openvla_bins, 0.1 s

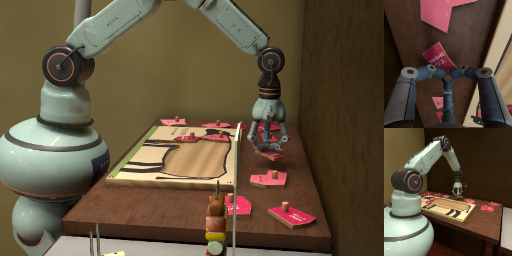R 212 61 1331, 0 97 24, -81 -14 56, 8, tips 0 -13 132, 10 6 132, -10 6 132. Base. Camera 424, 0 -97 -24

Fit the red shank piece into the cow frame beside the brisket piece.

118 121 132 126 148 133 0 128 128 128 128 128 128 128 128 128 128 128 128
